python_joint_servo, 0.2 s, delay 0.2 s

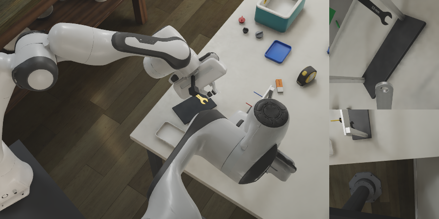R joints 26 -14 -20 120 0 68 -179, 566 -309 369, 8 10 -99, 10 -99 -9, 80. L joints 5 43 21 86 51 41 23, 754 9 149, 10 -77 -63, -63 45 -64, 11. Camera 135 -540 1347, 32 43 -84, 73 -68 -7
right.servo_j([0.462, -0.236, -0.357, 2.087, 0.007, 1.185, -3.130])
right.gripper.move(0.080)
left.servo_j([0.084, 0.749, 0.366, 1.497, 0.895, 0.710, 0.398])
left.gripper.move(0.011)

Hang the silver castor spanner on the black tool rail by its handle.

left.servo_j([0.093, 0.826, 0.398, 1.419, 1.063, 0.691, 0.731])
left.gripper.move(0.000)
